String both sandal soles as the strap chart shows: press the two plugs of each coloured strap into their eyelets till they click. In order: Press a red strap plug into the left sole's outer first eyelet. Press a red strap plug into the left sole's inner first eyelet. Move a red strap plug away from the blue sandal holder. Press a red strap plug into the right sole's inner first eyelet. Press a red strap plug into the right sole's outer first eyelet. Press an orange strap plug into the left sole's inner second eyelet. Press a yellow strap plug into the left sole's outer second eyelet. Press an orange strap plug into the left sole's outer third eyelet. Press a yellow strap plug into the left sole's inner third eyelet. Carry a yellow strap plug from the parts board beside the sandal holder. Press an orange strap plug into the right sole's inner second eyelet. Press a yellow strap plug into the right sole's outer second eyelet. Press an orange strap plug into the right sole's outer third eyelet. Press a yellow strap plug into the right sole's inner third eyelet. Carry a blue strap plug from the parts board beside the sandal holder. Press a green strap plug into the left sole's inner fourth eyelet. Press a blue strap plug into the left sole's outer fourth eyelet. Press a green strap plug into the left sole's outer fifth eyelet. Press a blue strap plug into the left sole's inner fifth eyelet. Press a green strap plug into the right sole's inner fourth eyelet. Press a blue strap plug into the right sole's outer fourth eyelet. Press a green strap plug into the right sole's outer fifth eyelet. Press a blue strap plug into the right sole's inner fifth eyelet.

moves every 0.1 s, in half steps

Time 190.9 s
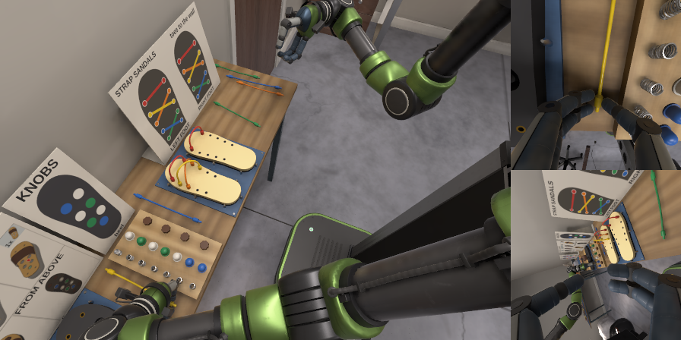C561 R517622411434545440536589528030t500476630i512523630m488523631e599620373 L449687258501600503538496593009t500517646i512490647m488490647e524613255

L503502501491500504500i500505500m500505500
Li500505500m500505500
Lt500496499i500502499m500501499
Lt500492497i500503498m500502498
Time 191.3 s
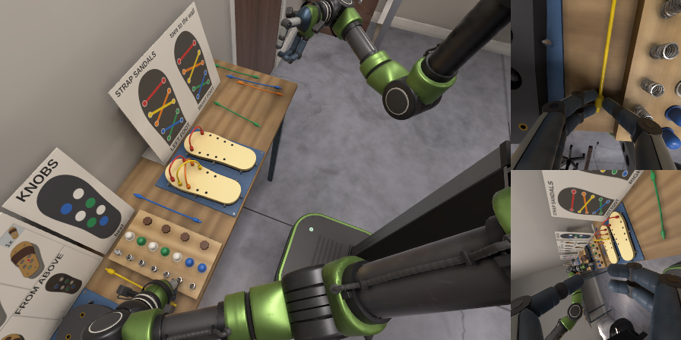C561 R517622411434545440536589528030t500476630i512523630m488523631e599620373 L449687258500600500538500593006t500517646i512493647m488494647e526613256

L503498501t500491497i500503498m500503498
L502492499t500491497i500505498m500504498
L502482499t500493498m500505498
L502470499i500506497
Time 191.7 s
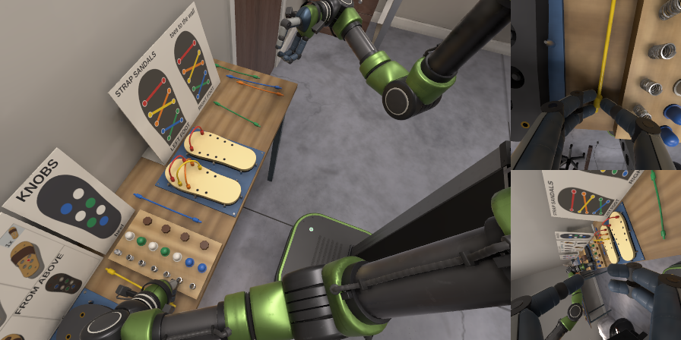C561 R517622411434545440536589528030t500476630i512523630m488523631e599620373 L449686258500600500538500593004t500514645i512492647m488493646e526613256

L503460501i500507497
L503454501
L504464499
hold
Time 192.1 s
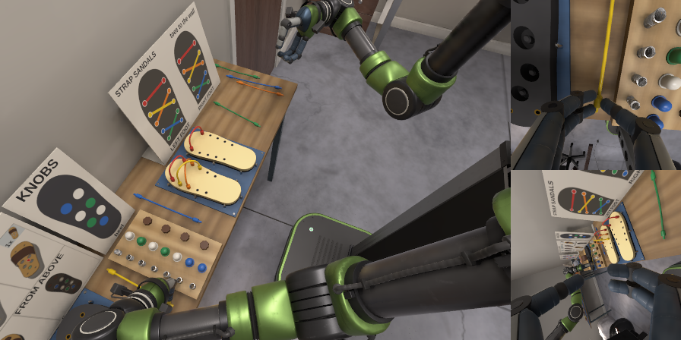C561 R517621411434545440536589528030t500476630i512523630m488523631e599620373 L449679258500600500538500593004t500515645i512493647m488493646e528614256

hold
hold
L506474498501500502500
L515446497503500508500
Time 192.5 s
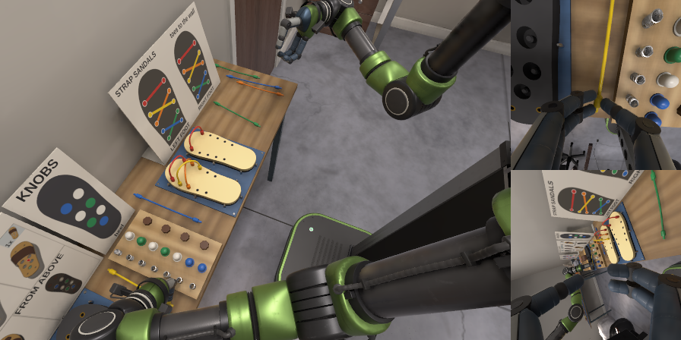C561 R517622411434545440536589528030t500476630i512523630m488523631e599620373 L450677258499600500537500593004t500515645i512493647m488493646e528614256

L534418501507500522500
L552408509513500534500
L568412529517500544500
L575422551519500545500
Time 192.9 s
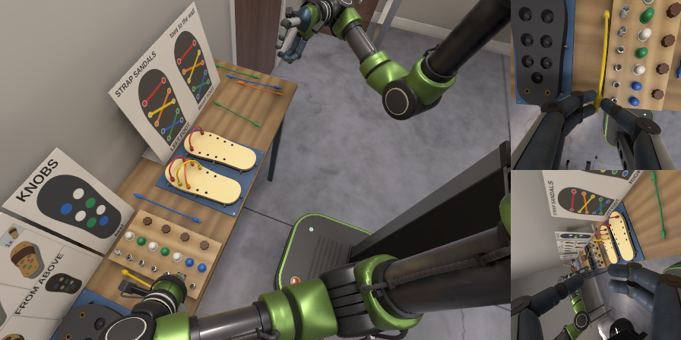C561 R517621411434545440536589528030t500476630i512523630m488523631e599620373 L457662261480598508537500593004t500515645i512493647m488493646e543619258

L583436579518500541500
R500500500 L585448604515500536500
L583460623512500525500
L581470631508500516500
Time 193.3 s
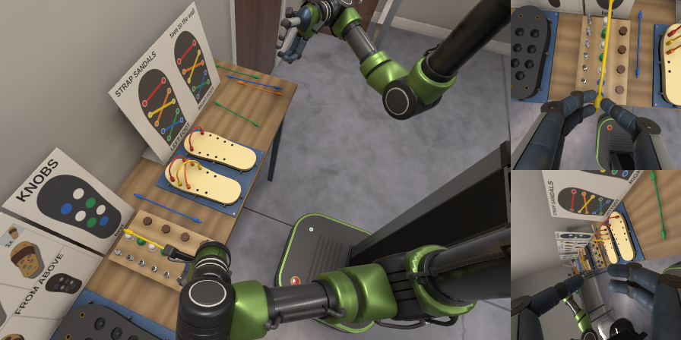C561 R517622411434545440536589528030t500476630i512523630m488523631e599620373 L471654278461591515537501593004t500515645i512493647m488493646e567621263

L576478637
L572484639
L569488642
L566492641
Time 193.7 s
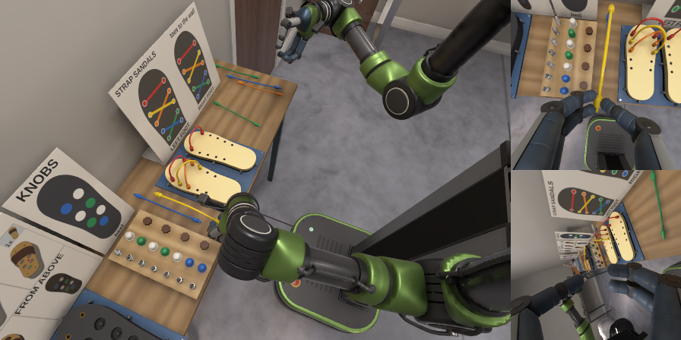C561 R517622411434545440536589528030t500476630i512523630m488523631e599620373 L482651302460590515537501593004t500515645i512493647m488493646e580619259

L563496643
L561498644
L559502648
L557504649
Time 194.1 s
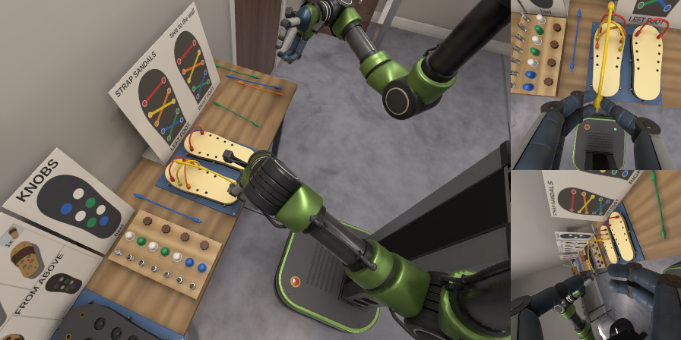C561 R517622411434545440536589528030t500476630i512523630m488523631e599620373 L492651327459590515537501593004t500515645i512493647m488493646e578619252

L555508649
L553510650
L548516651
L545520653
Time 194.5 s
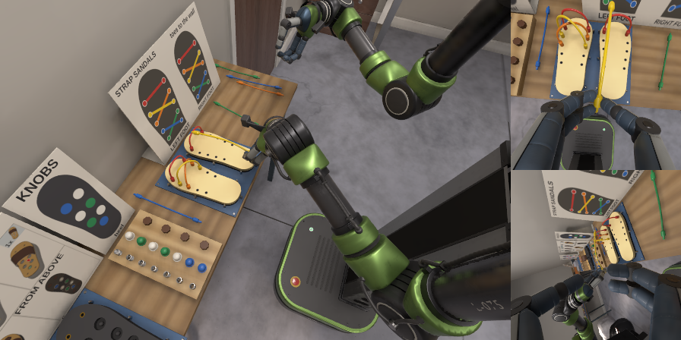C561 R517622411434545440536589528030t500476630i512523630m488523631e599620373 L501653352459590515537501593004t500515645i512493647m488493646e567621256

L540528652
L534534651
L523548646498500494500
L515562637495500486500
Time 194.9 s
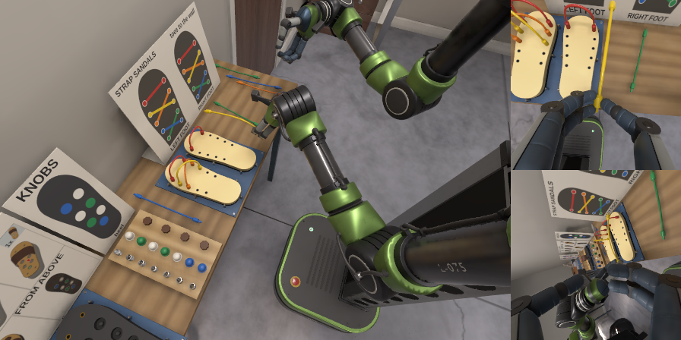C561 R517622412434545440536589528030t500476630i512523630m488523631e599620373 L506660377461591515537501593004t500515645i512493647m488493646e558620272

L504572613491500472500
L494576584486502461500
L488576554484500455500
L488576532483500453500
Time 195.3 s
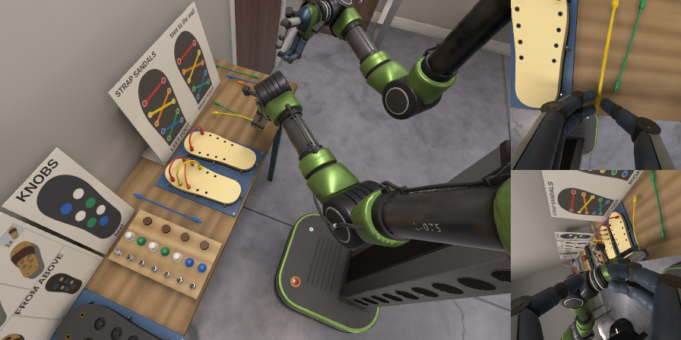C561 R517622412434545440536589528030t500476630i512523630m488523631e599620373 L505673392481598507537501593004t500515645i512493647m488493646e548615292

L496574515486500458500
L502572503489500466500
L508560497494500480500
L508546494496500491500
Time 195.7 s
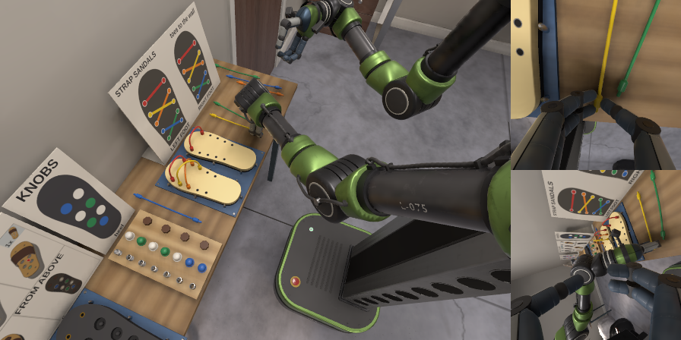C561 R517622412434545440536589528030t500476630i512523630m488523631e599620373 L506685393499600500537500593004t500515645i512493647m488493646e541609302

L507526496
L505512497
hold
hold
Lt500495499i500506498m500503499
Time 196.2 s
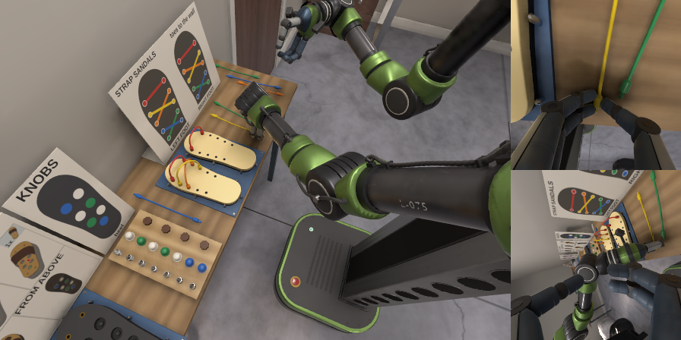C561 R517622412434545440536589528030t500476630i512523630m488523631e599620373 L506687393500600500537500593004t500515645i512493646m488493646e540608303

Lt500498499i500502499m500501499
Lt500501500i500499500m500499500
Lt500502500i500498500m500498500
Lt500504500i500496500m500497500
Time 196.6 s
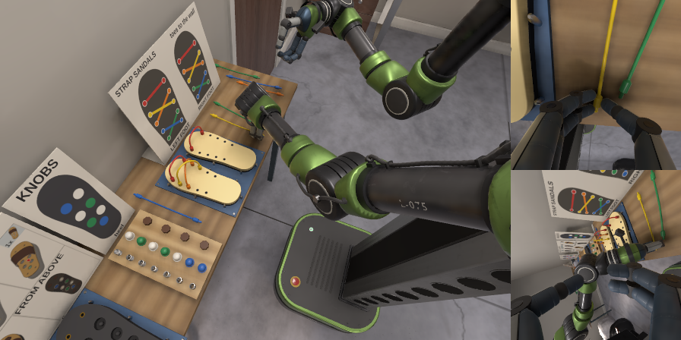C561 R517622412434545440536589528030t500476630i512523630m488523631e599620373 L507687393500600500537500593007t500516645i512491646m488492646e540608303

Lt500505500i500495500m500495500
Lt500508500i500489500m500490500
Lt500508500i500488500
Lt500508501i500489500
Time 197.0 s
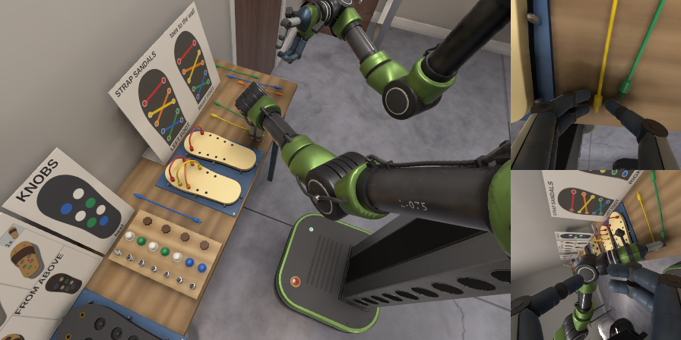C561 R517622412434545440536589528030t500476630i512523630m488523631e599620373 L507687393500600500537500593022t500522645i512482646m488484646e540608303

Li500492500
Lt500498501i500499501
Li500503501
Lt500496501
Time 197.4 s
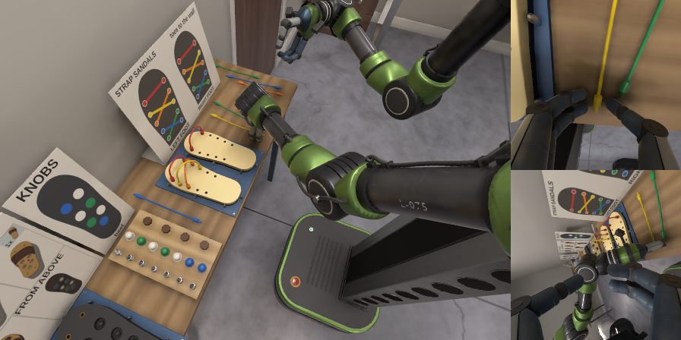C561 R517622412434545440536589528030t500476630i512523630m488523631e599620373 L507687393500600500537500593025t500523646i512479647m488482646e540608303

Lt500498499i500501499m500502500
Lt500495498i500504498m500504499
Lt500492497i500506498m500506499
Lt500493498i500505499
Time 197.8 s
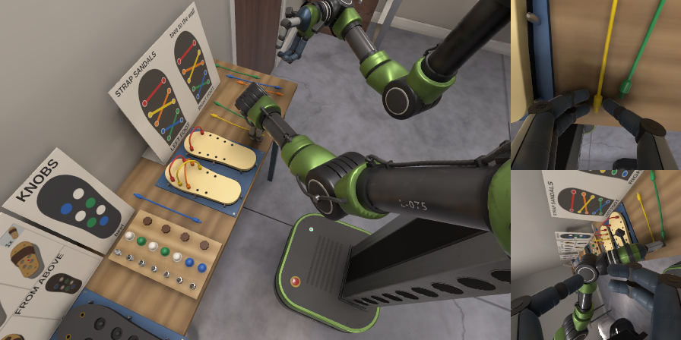C561 R517622412434545440536589528030t500476630i512523630m488523631e599620373 L507688393500600500537500593018t500518644i512482645m488485646e540609303

L501498497
L501496497t500504502i500497501m500495501
L502490499m500493502
L502480499m500494501
